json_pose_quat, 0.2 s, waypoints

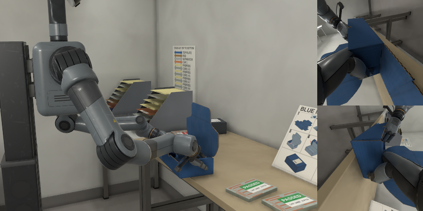R 591 -84 837, 73 0 -68, 0 100 1, 5, tips 16 47 121, 25 68 124, 6 69 123, -14 68 121. L 580 150 838, 87 3 -49, -5 100 -2, 0, tips 15 -41 123, 24 -54 125, 6 -45 63, -14 -43 56. Base. Camera -3 -1288 1344, 31 93 -18, 95 -32 -2
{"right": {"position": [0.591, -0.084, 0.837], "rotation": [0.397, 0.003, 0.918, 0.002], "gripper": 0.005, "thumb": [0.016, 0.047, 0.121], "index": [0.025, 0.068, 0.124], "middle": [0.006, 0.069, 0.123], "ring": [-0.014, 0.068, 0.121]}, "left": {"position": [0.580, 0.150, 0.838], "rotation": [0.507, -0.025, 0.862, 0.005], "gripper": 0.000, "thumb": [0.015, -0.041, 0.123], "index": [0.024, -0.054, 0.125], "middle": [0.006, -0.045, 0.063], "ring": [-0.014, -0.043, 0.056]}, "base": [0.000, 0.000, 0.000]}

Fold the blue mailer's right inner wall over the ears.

{"right": {"position": [0.599, -0.081, 0.838], "rotation": [0.398, 0.003, 0.918, 0.005], "gripper": 0.000, "thumb": [0.019, 0.057, 0.117], "index": [0.025, 0.063, 0.123], "middle": [0.006, 0.067, 0.122], "ring": [-0.015, 0.065, 0.120]}, "left": {"position": [0.587, 0.150, 0.830], "rotation": [0.515, -0.021, 0.857, 0.007], "thumb": [0.021, -0.061, 0.114], "index": [0.023, -0.040, 0.119], "ring": [-0.013, -0.043, 0.057]}}
